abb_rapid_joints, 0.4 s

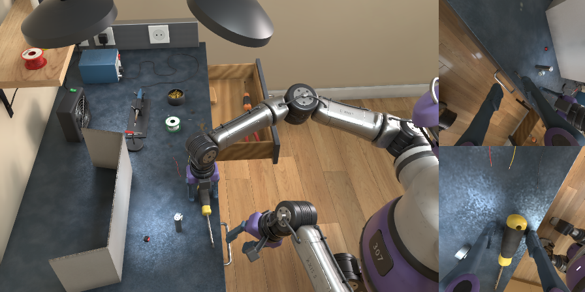R joints 105 18 -110 53 108 -88 -65, 646 -208 140, 1 -5 -100, -99 -11 -1, 56. L joints 102 22 -86 96 75 -75 -33, 562 10 220, 52 -24 -82, 77 -28 57, 36. Torso joints 24. Camera 648 553 1127, -5 -70 -72, -100 7 0
T_ROB_R: MoveAbsJ [105.3,18.4,-110.1,52.5,107.6,-88.1,-65.1], vmax, fine, tool0;
T_ROB_R: g_MoveTo 56.0;
T_ROB_L: MoveAbsJ [102.3,21.5,-86.0,96.3,74.8,-75.3,-32.9], vmax, fine, tool0;
T_ROB_L: g_MoveTo 36.0;
Set_torso [24.3];

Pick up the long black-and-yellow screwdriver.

T_ROB_R: MoveAbsJ [105.1,18.5,-110.1,52.8,107.5,-87.9,-65.0], vmax, fine, tool0;
T_ROB_R: g_MoveTo 16.0;
